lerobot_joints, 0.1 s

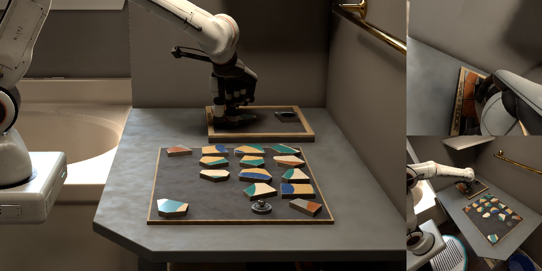R joints -10 20 101 30 56 -102, 611 232 28, 1 1 -100, 35 94 1, 26, tips 24 34 156, 24 99 157, 9 64 89, -14 61 80, -31 60 73. Torso joints 381. Base. Camera 520 -1418 535, 2 95 -32, 100 -2 0
{"j1.pos": -10.5, "j2.pos": 19.6, "j3.pos": 100.7, "j4.pos": 30.3, "j5.pos": 55.6, "j6.pos": -101.6, "grip.pos": 19, "thumb_x.pos": 23.9, "thumb_y.pos": 33.6, "thumb_z.pos": 155.6, "index_x.pos": 23.9, "index_y.pos": 99.1, "index_z.pos": 157.2, "middle_x.pos": 9.0, "middle_y.pos": 63.6, "middle_z.pos": 89.5, "ring_x.pos": -14.2, "ring_y.pos": 60.9, "ring_z.pos": 80.0, "little_x.pos": -31.5, "little_y.pos": 59.6, "little_z.pos": 72.5, "t1.pos": 381.2, "forward.pos": 0.0, "left.pos": 0.0, "turn_left.pos": 0.0}

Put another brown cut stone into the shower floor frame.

{"j1.pos": -10.5, "j2.pos": 19.6, "j3.pos": 100.7, "j4.pos": 30.3, "j5.pos": 55.6, "j6.pos": -101.6, "grip.pos": 22, "thumb_x.pos": 23.9, "thumb_y.pos": 30.6, "thumb_z.pos": 155.6, "index_x.pos": 23.9, "index_y.pos": 102.1, "index_z.pos": 157.2, "middle_x.pos": 9.0, "middle_y.pos": 63.6, "middle_z.pos": 90.8, "ring_x.pos": -14.3, "ring_y.pos": 61.1, "ring_z.pos": 81.1, "little_x.pos": -31.0, "little_y.pos": 59.6, "little_z.pos": 72.5, "t1.pos": 381.3, "forward.pos": -0.1, "left.pos": 0.2, "turn_left.pos": 0.0}
